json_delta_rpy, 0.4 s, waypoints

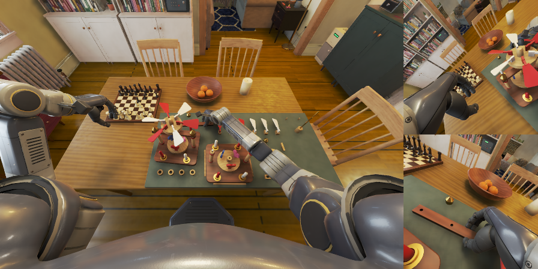R 610 -18 33, -2 26 -96, 100 5 0, 22, tips 15 29 125, 24 65 126, 6 66 125, -10 40 66, -22 39 60. L 412 341 317, 0 0 -100, -99 17 0, 23, tips 15 -27 125, 24 -66 125, 6 -66 125, -10 -40 66, -21 -39 59. Base. Head 0 58. Camera 102 1 712, 53 0 -85, 0 -100 0

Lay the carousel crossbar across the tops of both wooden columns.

{"right": {"position": {"x": -0.5, "y": 0.0, "z": -0.7}, "rotation": {"roll": 0.0, "pitch": 0.1, "yaw": 0.0}, "grip": 0.05, "thumb": {"thumb_x": 0.9, "thumb_y": 17.2, "thumb_z": -5.5}, "index": {"index_x": -1.2, "index_y": -8.4, "index_z": -1.9}, "middle": {"middle_x": -0.9, "middle_y": -7.0, "middle_z": -2.7}, "ring": {"ring_x": 0.0, "ring_y": 0.0, "ring_z": -3.0}, "little": {"little_x": 1.0, "little_y": 0.0, "little_z": -3.0}}, "left": {"position": {"x": 0.0, "y": 0.1, "z": -0.1}, "thumb": {"thumb_x": 0.1, "thumb_y": 0.2, "thumb_z": -0.1}, "index": {"index_x": 0.0, "index_y": 0.1, "index_z": 0.0}, "middle": {"middle_x": 0.0, "middle_y": 0.1, "middle_z": 0.0}, "ring": {"ring_x": -0.1, "ring_y": 0.0, "ring_z": -0.3}, "little": {"little_x": 0.2, "little_y": 0.0, "little_z": 0.1}}, "base": {"forward": 0.0, "left": -0.1, "turn_left": 0.0}}
